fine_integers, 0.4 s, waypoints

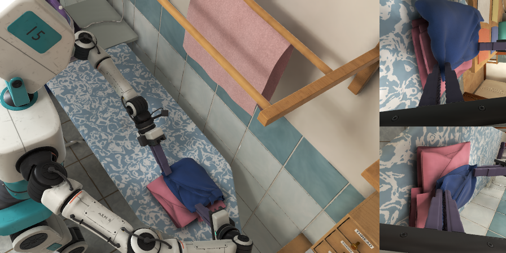R 483 -418 68, 6 81 -58, 5 58 82, 4. L 455 -235 62, 9 -77 -63, 8 -62 78, 9. Base. Camera -20 -817 1361, 40 44 -80, 84 -52 14
48256,-41818,6770,1065,27592,14289,363,45485,-23466,6249,22430,1409,585,894,0,0,0

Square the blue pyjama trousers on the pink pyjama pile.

47630,-41883,6779,1071,27602,14294,113,44960,-23568,6259,22417,1421,601,835,-21,0,0
